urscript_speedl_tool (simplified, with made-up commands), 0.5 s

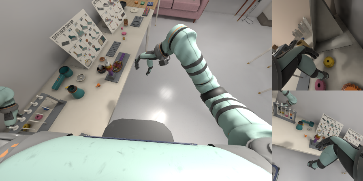R 29 354 298, -17 96 -21, -78 -1 63, 48, tips 13 9 104, 18 69 105, 3 70 105. L -687 570 79, -23 97 -3, -25 -3 97, 60, tips 13 -3 105, 18 -75 105, 4 -76 105. Base. Camera 629, 0 89 46, 100 0 0

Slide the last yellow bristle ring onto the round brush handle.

right: speedl(in_tool([0.000, 0.000, 0.000, 0.00, 0.00, 0.00]), a=5)
right: rq_move(102)
right: set_thumb([0.000, 0.000, 0.000])
right: set_index([0.000, 0.000, 0.000])
right: set_middle([0.000, 0.000, 0.000])
left: speedl(in_tool([-0.004, -0.010, 0.007, 0.04, -0.02, 0.02]), a=5)
left: rq_move(65)
left: set_thumb([0.000, 0.000, 0.000])
left: set_index([0.000, 0.000, 0.000])
left: set_middle([0.000, 0.000, 0.000])
set_base([0.000, 0.000, 0.000])
